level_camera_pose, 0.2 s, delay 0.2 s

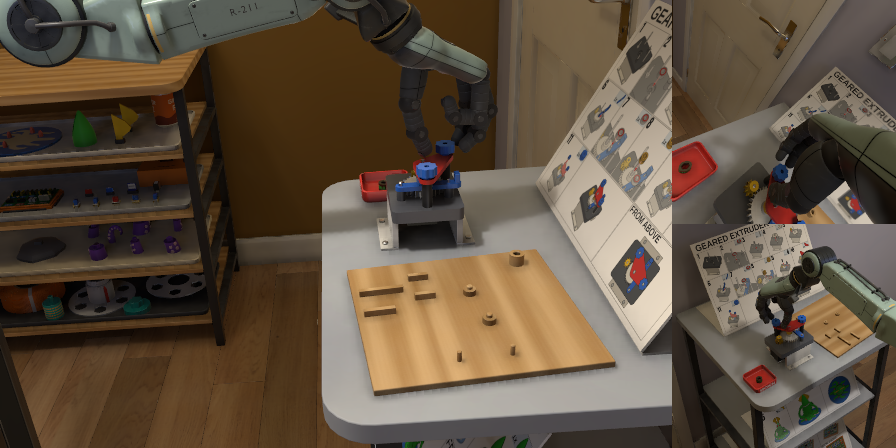R 118 360 937, 1 100 0, 95 0 33, 34, tips 20 29 148, 31 83 150, 8 82 150, -13 48 80. Camera 483, -3 45 89, 100 7 0
R529590484501600500595500533034t500500500i500500500m500500500r500500500

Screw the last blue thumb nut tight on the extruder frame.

R529590484500600500569500572034i499501500m500501500
